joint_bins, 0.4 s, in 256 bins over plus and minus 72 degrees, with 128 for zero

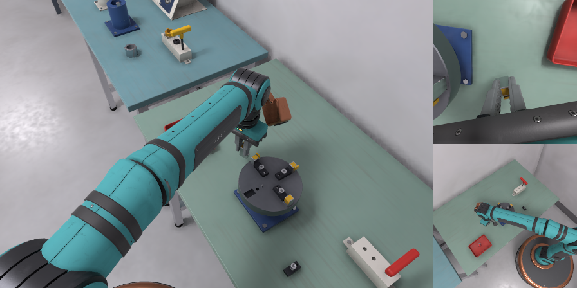R joints -24 -2 106 0 76 8, 581 235 71, 0 0 -100, -29 96 0, 14. Camera 209 -169 779, 35 51 -78, 82 -57 0

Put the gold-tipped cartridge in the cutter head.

131 123 116 128 145 102 0
